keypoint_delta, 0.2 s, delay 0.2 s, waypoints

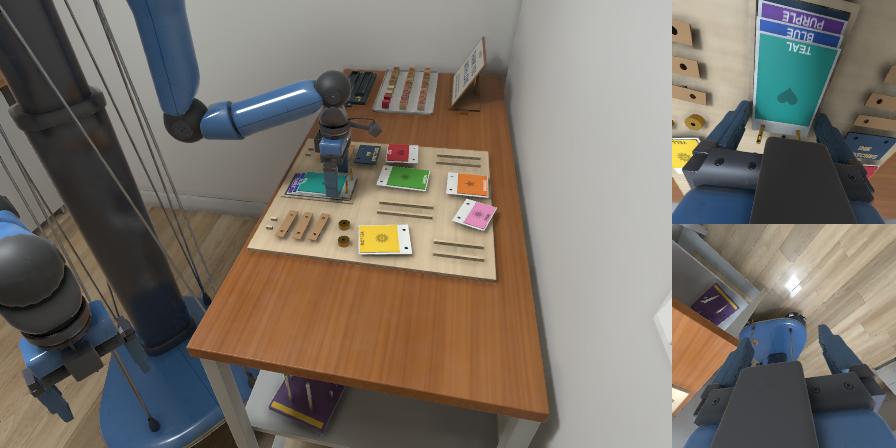R -342 536 320, 0 100 0, -75 0 -66, 94. L -24 588 870, 0 100 0, 24 0 97, 94. Base. Camera 626, -3 64 77, 100 5 0

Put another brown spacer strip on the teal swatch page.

R500500500 L497464513499500500501500500 B500500500
